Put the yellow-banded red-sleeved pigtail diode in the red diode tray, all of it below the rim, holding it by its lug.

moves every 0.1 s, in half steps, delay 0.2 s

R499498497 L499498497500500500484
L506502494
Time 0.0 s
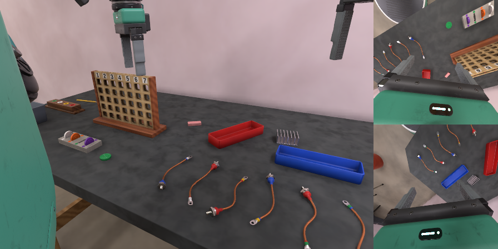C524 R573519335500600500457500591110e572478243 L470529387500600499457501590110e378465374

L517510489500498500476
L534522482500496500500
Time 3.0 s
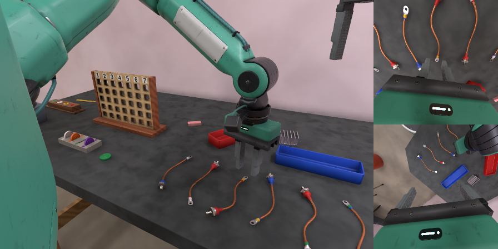C524 R573519335500600500458500591110e572478243 L535583359500600500431500573030e470473396

hold
L498502499
L496506499
L496508499
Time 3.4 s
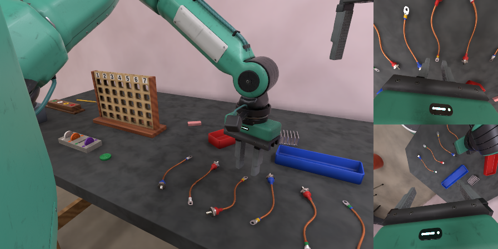C524 R573519335500600500458500591110e572478243 L535583359500600500431500573030e470473396

L498508499
L498510499
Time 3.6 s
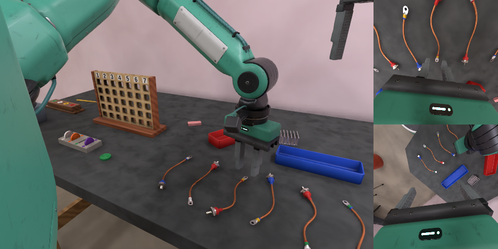C524 R573519335500600500458500591110e572478243 L534584359500600500431500573030e470473396

L498510499
L496510499
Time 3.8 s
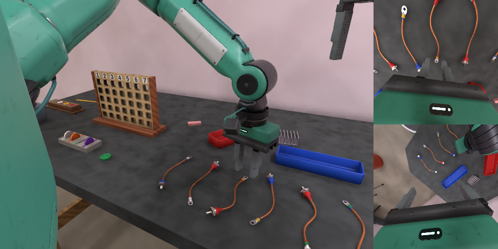C524 R573519335500600500458500591110e572478243 L534585359500600500431500573030e470474396

L498510499
L498508499
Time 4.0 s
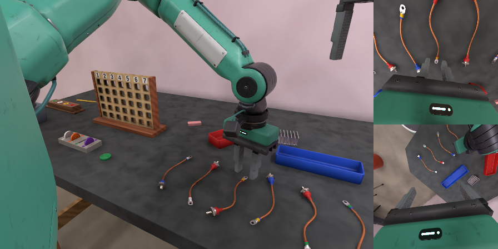C524 R573519335500600500458500591110e572478243 L534586359500600500431500573030e471474396

L499508497
L499508497
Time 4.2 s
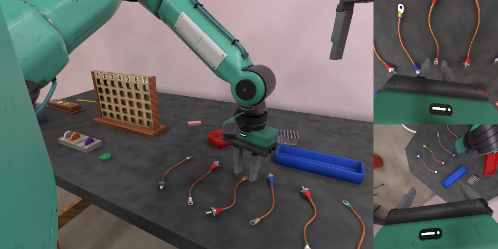C524 R573519335500600500458500591110e572478243 L534588360500600500431500573030e471475396

L499508497
L499506497
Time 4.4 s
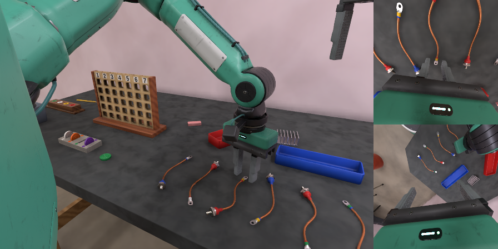C524 R573519335500600500458500591110e572478243 L534589359500600500431500573030e472475396

L499506497
L499508497
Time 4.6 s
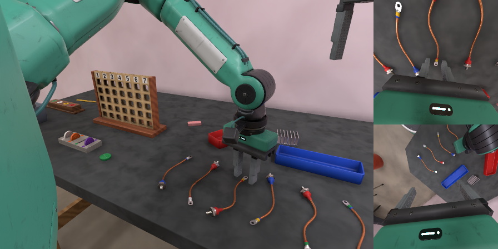C524 R573519335500600500458500591110e572478243 L534590360500600500431500573030e472476396

L499508497
L499498497
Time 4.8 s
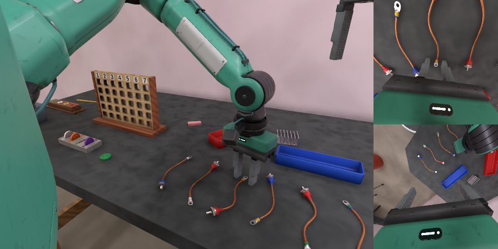C524 R573519335500600500458500591110e572478243 L534591360500600500431500573030e473476396

hold
hold
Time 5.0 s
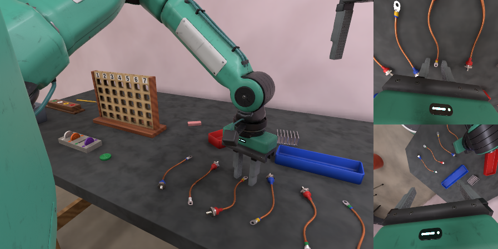C524 R573519335500600500458500591110e572478243 L534591360500600500431500573030e473476396

hold
hold
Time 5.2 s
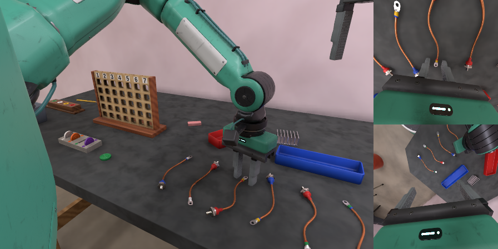C524 R573519335500600500458500591110e572478243 L534591360500600500431500573030e472476396

hold
L499500497500500500470
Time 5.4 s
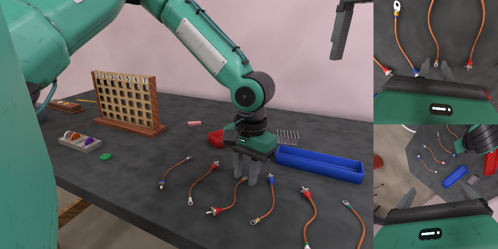C524 R573519335500600500458500591110e572478243 L534591360500600500431500573030e472476396

hold
hold
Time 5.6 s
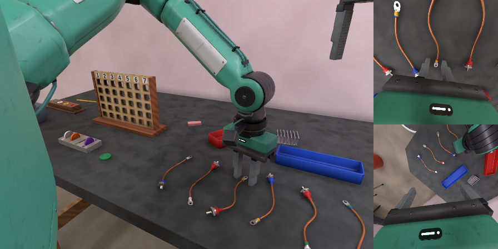C524 R573519335500600500458500591110e572478243 L534591360500600500431500573030e472476396

hold
hold
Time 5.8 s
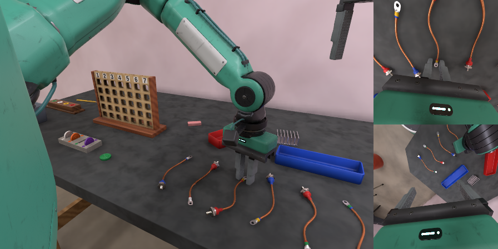C524 R573519335500600500458500591110e572478243 L534591359500600500431500573009e473476396

L497488497
L494474494
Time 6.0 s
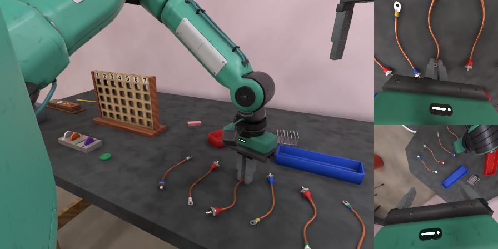C524 R573519335500600500458500591110e572478243 L534591359500600500431500573009e472476396

L488458485
L483448477
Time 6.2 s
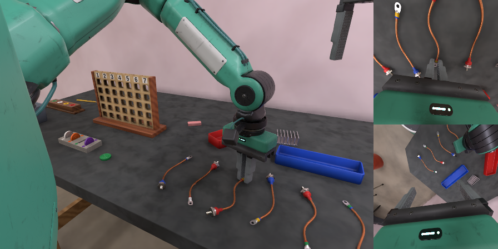C524 R573519335500600500458500591110e572478243 L533588359500600500431500573009e471475396

L476438466
L469430460e463482502
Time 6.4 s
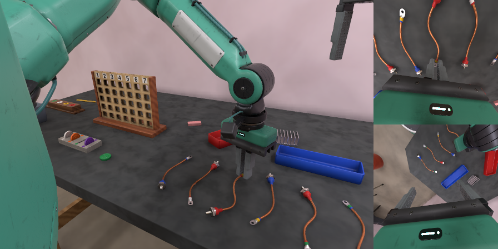C524 R573519335500600500458500591110e572478243 L532583357500600500431500573009e468472396

L459426448e459490509
L451430441e466484501
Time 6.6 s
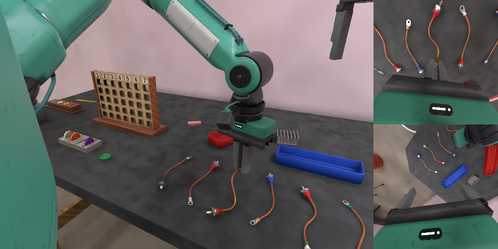C524 R573519335500600500458500591110e572478243 L529576353501600500431500573009e464469396

L453438439e476472490
L456448443e482470485
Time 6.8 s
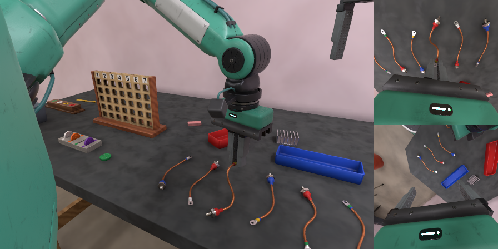C524 R573519335500600500458500591110e572478243 L524569347501600500431500573009e460467396

L461456448e488476487
L466464457e490494499
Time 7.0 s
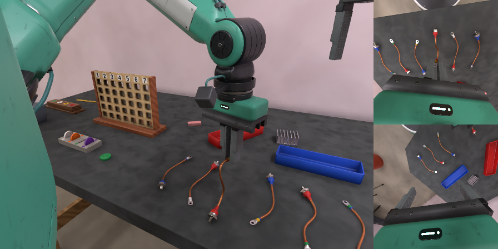C524 R573519335500600500458500591110e572478243 L520564343501600500431500573009e459466395

L477466469e489510509
L485464482e487510508
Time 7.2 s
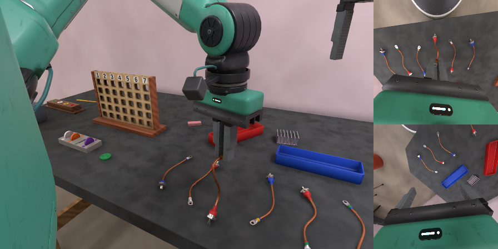C524 R573519335500600500458500591110e572478243 L516559337500600500431500573009e456462394

L494460498e481502506
L500460513500502500500e475500504
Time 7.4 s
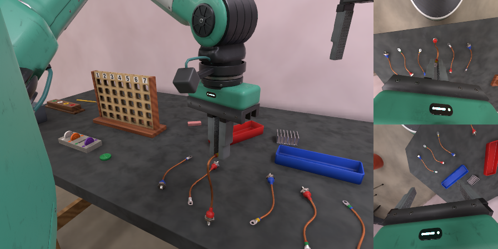C524 R573519335500600500458500591110e572478243 L514556335500600500431500573009e454463395

L505460529e465506509
L508464545502504501500e466516513
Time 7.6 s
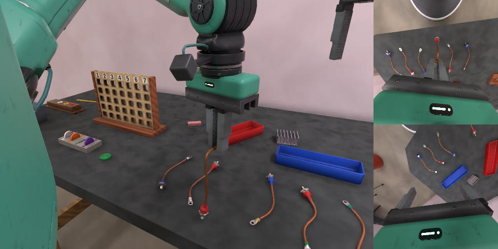C524 R573519335500600500457500591110e572478243 L515552336500600500432500573009e451463395

L514468564502506501500
L517474578502508501500
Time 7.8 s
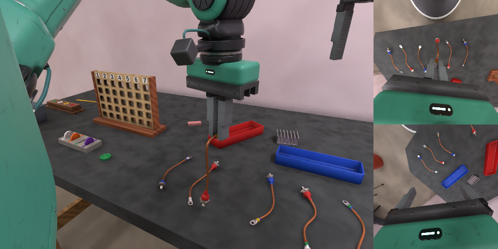C524 R573519335500600500458500591110e572478243 L515549339500600500432501573009e449464396

L520484589500508500500e463520515
L521490598500508500500e468522514
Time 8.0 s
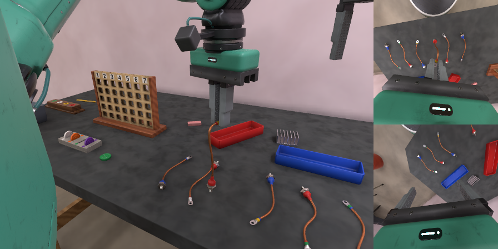C524 R573519335500600500458500591110e572478243 L517545349500600500435500576009e442468399

L521492605502508501500e473528516
L523492605502508501500e481532517
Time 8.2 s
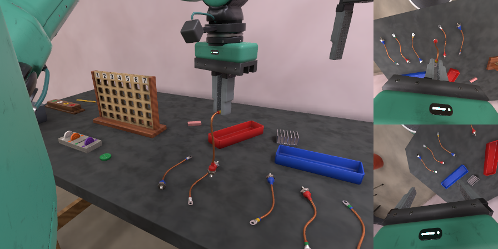C524 R573519335500600500457500591110e572478243 L519545357500600499437501577009e440469400

L523492605502510501500
L523492603503510499500
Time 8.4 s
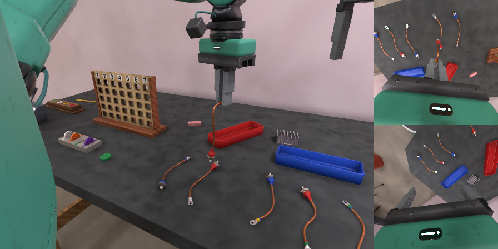C524 R573519335500600500458500591110e572478243 L521544368500600499439501579009e437472401

L523492603503510499500
L522494601502508501500
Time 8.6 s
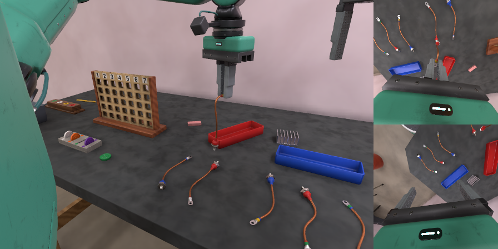C524 R573519335500600500458500591110e572478243 L524543379500600499442501581009e435475403

L519494587502506501500
L516494571503506499500
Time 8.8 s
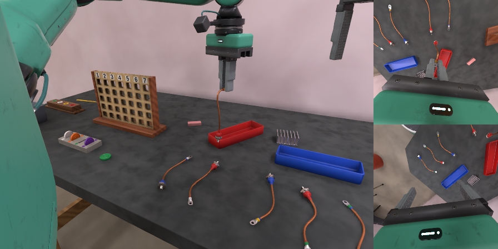C524 R573519335500600500458500591110e572478243 L527543393500600499445501584009e435477404

L513494553503506499500
L510496539
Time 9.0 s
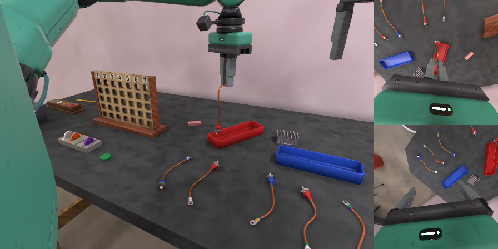C524 R573519335500600500458500591110e572478243 L528543401500600499447501585009e436478404

L505496521
hold
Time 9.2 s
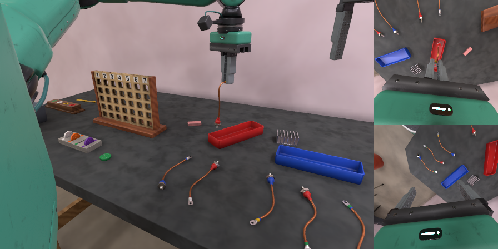C524 R573519335500600500458500591110e572478243 L530542406500600500448500586009e437478404

hold
hold
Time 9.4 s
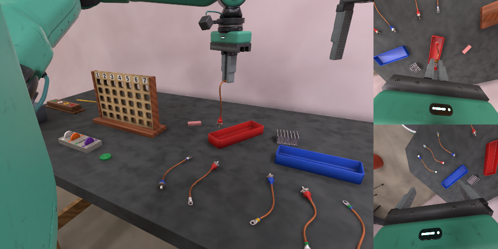C524 R573519335500600500458500591110e572478243 L530542407500600500448500586009e437478404

hold
hold
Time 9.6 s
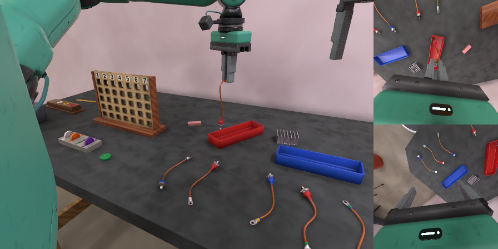C524 R573519335500600500458500591110e572478243 L530542407500600500448500586009e437478404

hold
hold
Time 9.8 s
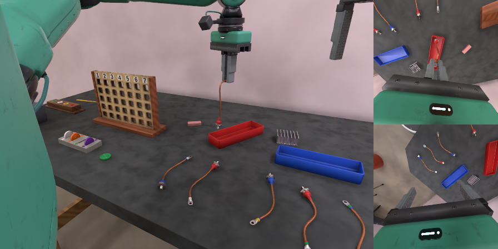C524 R573519335500600500458500591110e572478243 L530542407500600500448500586009e437478404

L499498497500502500500
hold
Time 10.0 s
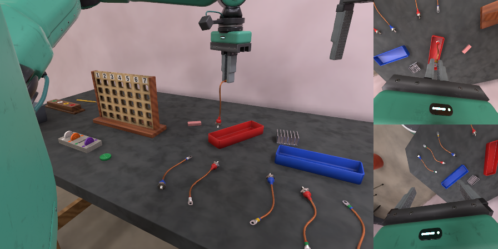C524 R573519335500600500458500591110e572478243 L530542407500600500448500586009e437478404

L498504499500500500500
L496514499
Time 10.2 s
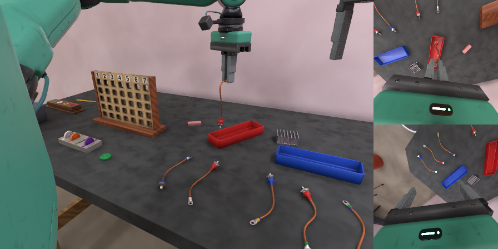C524 R573519335500600500458500591110e572478243 L530542407500600500449500586009e437478404

L494528498e502518507
L494540498
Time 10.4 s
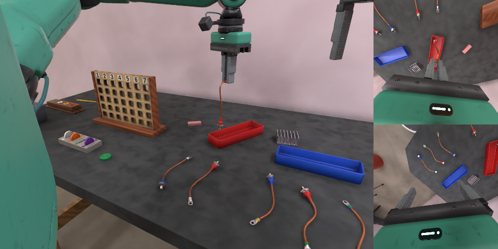C524 R573519335500600500458500591110e572478243 L530544407500600500449500586009e437478404

L499544502
L507540505
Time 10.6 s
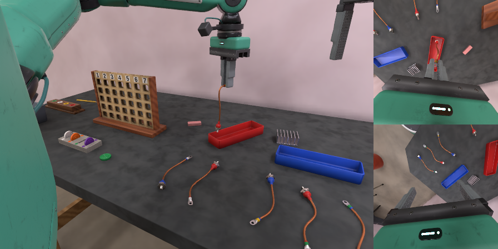C524 R573519335500600500458500591110e572478243 L529548407500600500449500586009e437481405

L520532509
L533526516
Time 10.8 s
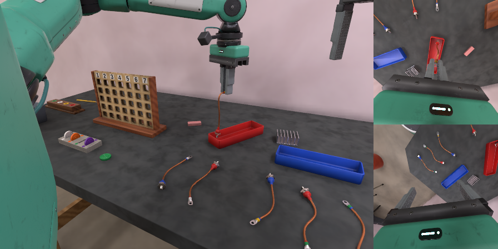C524 R573519335500600500457500591110e572478243 L530553408500600500449500586009e438482406

L543522523
L548524527
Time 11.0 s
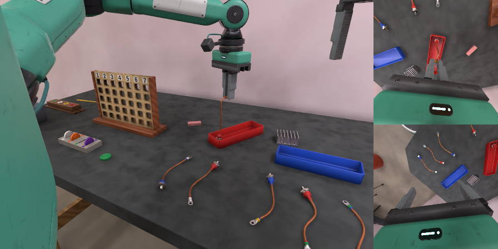C524 R573519335500600500458500591110e572478243 L532555409500600500449500586009e440482406

L552528527
L550534526
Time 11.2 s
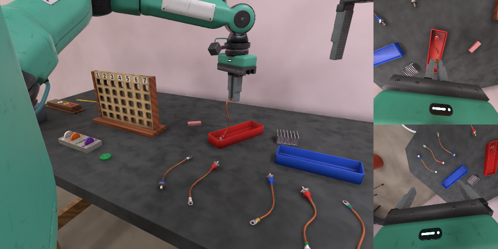C524 R573519335500600500458500591110e572478243 L538559413500600500449500586009e448482405

L547542525
L543548523
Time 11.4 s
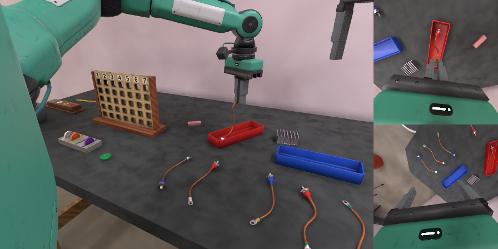C524 R573519335500600500458500591110e572478243 L544563416500600500449500586009e454483405

L538552519
L532554517
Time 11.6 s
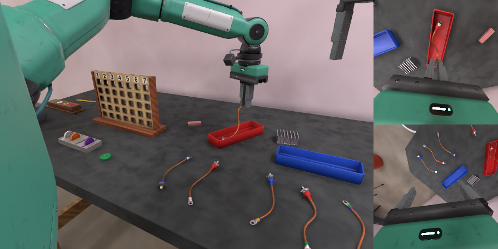C524 R573519335500600500458500591110e572478243 L548568419500600500449500586009e460485404

L525554513
L520554509e545524492
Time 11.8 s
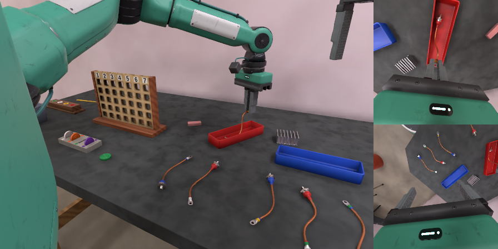C524 R573519335500600500458500591110e572478243 L552574421500600500449500586009e465488404

L515550505e545508486
L509544503e544496482
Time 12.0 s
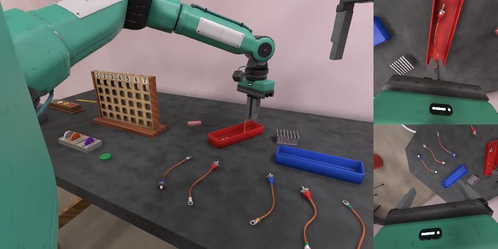C524 R573519335500600500458500591110e572478243 L554580423500600500449500586009e469491403

L506536500e538498483
L501524498e527500488
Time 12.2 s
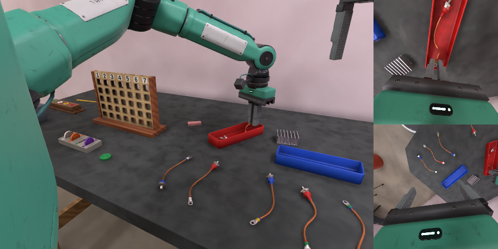C524 R573519335500600500458500591110e572478243 L555584423500600500449500586009e471491403

L498512499e517502493
Le514504496
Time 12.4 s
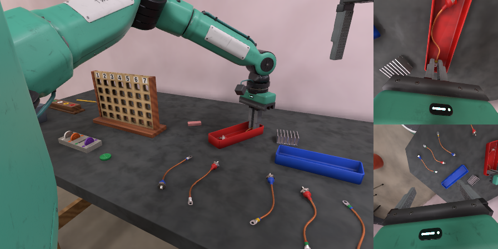C524 R573519335500600500458500591110e572478243 L556588423500600500449500586009e475490401

L499498497
hold
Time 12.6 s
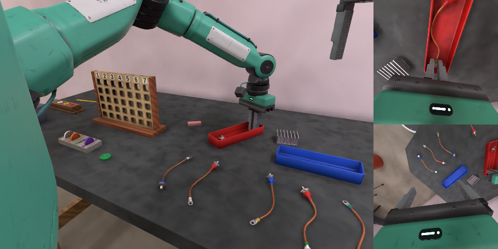C524 R573519335500600500458500591110e572478243 L556589424500600500449500586009e477489400

hold
L499498497500500500512
L499496497
